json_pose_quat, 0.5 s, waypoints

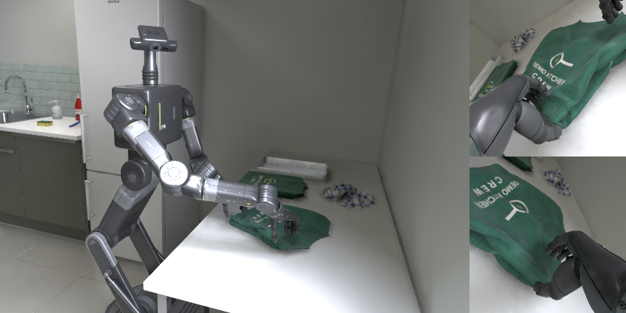R 598 -119 856, 5 11 -99, 42 90 12, 57, tips 15 11 124, 21 83 126, 4 83 126, -13 84 122, -27 85 110. L 383 -2 856, 9 8 -99, -74 -66 -12, 58, tips 15 -10 124, 21 -83 126, 4 -83 125, -13 -84 122, -27 -85 109. Base. Camera 764 -1245 1450, -29 92 -26, 95 31 4
{"right": {"position": [0.598, -0.119, 0.856], "rotation": [0.013, 0.218, 0.974, 0.060], "gripper": 0.057, "thumb": [0.015, 0.011, 0.124], "index": [0.021, 0.083, 0.126], "middle": [0.004, 0.083, 0.126], "ring": [-0.013, 0.084, 0.122], "little": [-0.027, 0.085, 0.110]}, "left": {"position": [0.383, -0.002, 0.856], "rotation": [0.055, -0.911, 0.407, -0.025], "gripper": 0.058, "thumb": [0.015, -0.010, 0.124], "index": [0.021, -0.083, 0.126], "middle": [0.004, -0.083, 0.125], "ring": [-0.013, -0.084, 0.122], "little": [-0.027, -0.085, 0.109]}, "base": [0.000, 0.000, 0.000]}

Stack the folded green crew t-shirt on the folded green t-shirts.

{"right": {"position": [0.589, -0.113, 0.818], "index": [0.021, 0.083, 0.125], "middle": [0.004, 0.083, 0.125]}, "left": {"position": [0.385, -0.001, 0.818], "rotation": [0.056, -0.911, 0.407, -0.024], "index": [0.021, -0.084, 0.125], "little": [-0.027, -0.086, 0.109]}}
